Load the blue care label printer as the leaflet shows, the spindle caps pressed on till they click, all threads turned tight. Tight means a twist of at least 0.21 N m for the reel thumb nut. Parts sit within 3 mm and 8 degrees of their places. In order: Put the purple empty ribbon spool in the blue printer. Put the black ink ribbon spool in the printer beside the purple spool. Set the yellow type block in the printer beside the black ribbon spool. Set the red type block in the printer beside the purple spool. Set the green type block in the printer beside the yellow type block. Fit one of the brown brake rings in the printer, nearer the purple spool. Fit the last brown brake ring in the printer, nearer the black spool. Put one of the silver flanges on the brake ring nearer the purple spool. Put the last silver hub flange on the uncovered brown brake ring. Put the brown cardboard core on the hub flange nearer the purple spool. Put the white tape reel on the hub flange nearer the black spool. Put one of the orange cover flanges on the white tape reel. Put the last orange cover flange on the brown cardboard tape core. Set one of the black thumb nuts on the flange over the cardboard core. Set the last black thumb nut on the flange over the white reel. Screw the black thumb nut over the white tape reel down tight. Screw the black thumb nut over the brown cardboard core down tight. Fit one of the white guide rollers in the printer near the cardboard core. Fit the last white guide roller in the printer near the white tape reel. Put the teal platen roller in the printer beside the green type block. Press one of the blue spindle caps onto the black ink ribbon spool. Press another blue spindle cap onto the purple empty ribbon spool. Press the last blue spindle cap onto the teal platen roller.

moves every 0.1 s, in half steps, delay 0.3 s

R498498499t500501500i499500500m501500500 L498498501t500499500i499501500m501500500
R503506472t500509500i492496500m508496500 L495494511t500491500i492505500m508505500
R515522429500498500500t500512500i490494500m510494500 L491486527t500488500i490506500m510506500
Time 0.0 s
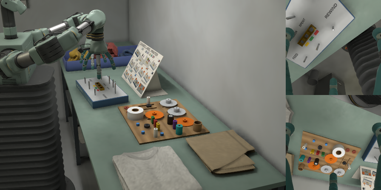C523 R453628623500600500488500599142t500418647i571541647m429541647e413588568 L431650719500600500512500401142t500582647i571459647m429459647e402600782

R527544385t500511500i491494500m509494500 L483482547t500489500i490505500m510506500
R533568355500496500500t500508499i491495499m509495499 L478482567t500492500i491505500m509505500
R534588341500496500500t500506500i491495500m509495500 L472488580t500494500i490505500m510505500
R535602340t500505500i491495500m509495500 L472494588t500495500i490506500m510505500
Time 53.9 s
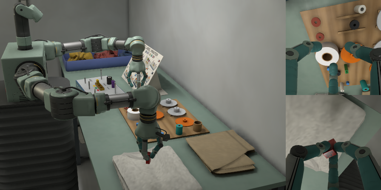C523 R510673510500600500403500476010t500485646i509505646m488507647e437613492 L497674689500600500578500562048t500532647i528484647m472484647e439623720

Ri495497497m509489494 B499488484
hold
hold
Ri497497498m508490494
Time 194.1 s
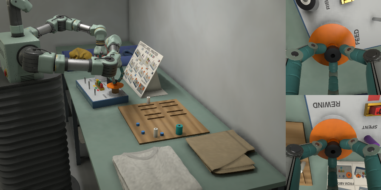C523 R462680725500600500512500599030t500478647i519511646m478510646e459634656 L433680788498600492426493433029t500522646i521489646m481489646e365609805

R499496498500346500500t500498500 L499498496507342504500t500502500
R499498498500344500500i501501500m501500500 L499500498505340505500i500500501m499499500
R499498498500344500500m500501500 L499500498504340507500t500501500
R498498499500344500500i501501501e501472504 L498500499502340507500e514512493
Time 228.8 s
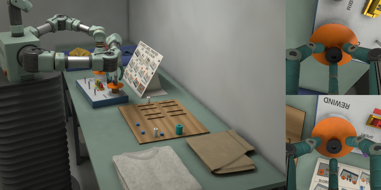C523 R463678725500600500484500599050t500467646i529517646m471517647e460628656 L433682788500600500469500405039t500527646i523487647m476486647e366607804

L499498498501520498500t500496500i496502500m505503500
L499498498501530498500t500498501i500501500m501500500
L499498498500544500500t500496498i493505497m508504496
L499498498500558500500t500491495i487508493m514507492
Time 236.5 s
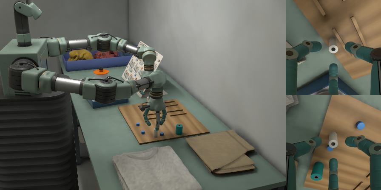C523 R521695611500600500484500599050t500467646i529517646m471517647e465632568 L513695709500600500528500404050t500532646i529484647m472484646e445620726

R496520499498490499500t500505500i496498500 L496518499t500496500i496503500
R496528499498486499500t500504500i496498500m505497500 L496528499502500501500t500496500i496503500m503502500
R496532499500486500500t500504500i496498500m505497500 L498530499t500496500i496503500m503502500
R496528499501488498500t500504500i496498500m505497500 L496530499t500496500i495502500m503502500
R497526497501490498500t500504500i496498500m505497500 L496524499t500496500i495502500m503502500
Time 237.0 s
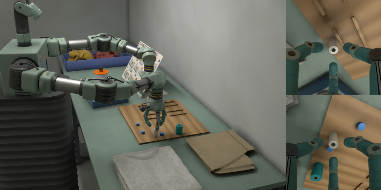C523 R521696611500600500482500598042t500471646i525515646m475514647e465632569 L513696709500600500528500404042t500529646i525485647m475485646e446621726

R497518497t500504500i496497500m505497500 L496518499t500496500i495502500m503502500
R497512497500496500500t500504500i496497500m505497500 L496510499t500496500i495503500m504502500
Rt500504500i496497500m505497500 Lt500496500i495503500
Rt500504500i496498500m505497500 Lt500496501i495503500m504502501
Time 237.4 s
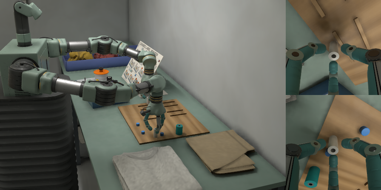C523 R521701612500600499476501597032t500476646i522513646m480511647e464635569 L514701710500600500528500404034t500524646i521488647m478487646e446624725

Rt500504500i496498500m505497499 Lt500496500i495503499m504502500
Rt500504500i496498500m505497499 Lt500495500i495503500m504502500
Rt500501500i499499500m502499499 Lt500494500i496503500m505503500
Rt500504498i494497497m506496497 Lt500498499i498502499m503502499
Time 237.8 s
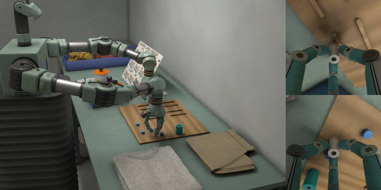C523 R521703611500600499474501596020t500481646i517510646m487508647e464636569 L514703710500600500528500404022t500519647i514491647m482489646e446626724

Rt500507496i490494494m511494494 Lt500495497i493504495m508505496
R498496499t500509495i487493492m513493492 L496496499t500491495i488507492m512507493
R498484499i488493494m512494493 L496484499t500490495m512507493
R496466499 L496466499
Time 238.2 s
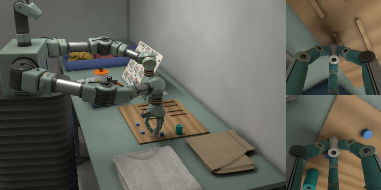C523 R521703611500600499474501596017t500483647i515509647m488507647e464636569 L514703710500600500528500404016t500516648i512493648m484490648e446626724

R496434499 L496434499i489505494
R491406502500498500500i488493494 L495408497
R467392516500486500500 L486398482m511508494
R435392534500470500500 L476404465
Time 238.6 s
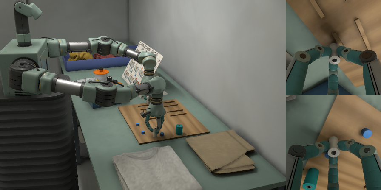C523 R522702611500600499474501596014t500484646i515509646m489506646e464635569 L514702709500600500528500404014t500515646i511494646m485491646e446625725

R397400553500458500500 L466410443
R373408565500454500500 L457414428
R365422570499452502500 L454420424
R371438565499452502500 L456432426
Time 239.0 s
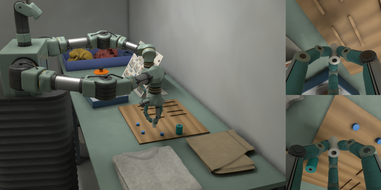C523 R520689613500600500471501596014t500484646i515509646m490506646e465627566 L513690708500600500528500404014t500515646i511494646m485491646e445616727

R397460553499452502500 L464452441
R423480539499454502500 L475470456
R454494523499466502500 L483486473
L492492485
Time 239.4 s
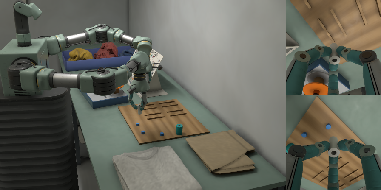C523 R499675623501600499446501584014t500484646i515509646m490506646e464619562 L507676697500600501528501404014t500515646i511494646m485491646e443607728

hold
Ri488492493m511495494
hold
hold
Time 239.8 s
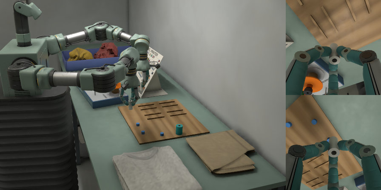C523 R490673628501600499430501571014t500484646i515509646m490506646e465617563 L504673691500600500528500404014t500515646i511494646m485491646e443604727

Li489504494m512508493 B500500502
B499500510
B498500521
B498500534
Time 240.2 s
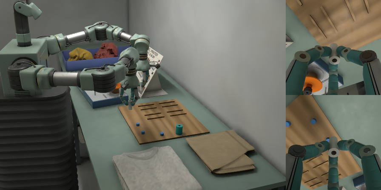C523 R490673628500600499429501571014t500484646i515508646m490506646e465617563 L504672691500600500528500404014t500515646i511494646m485491646e443604727

B497500545
B496500556
B495500564
B495500572
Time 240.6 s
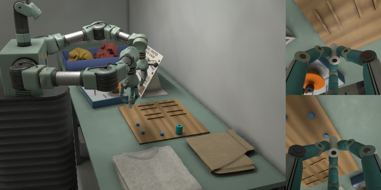C523 R489673635500600499426501567014t500484646i515508646m490506646e467617568 L500673698500600501533501405014t500515646i510494646m485491646e438604731

B494500578
B494500583
B494500586
B494499587
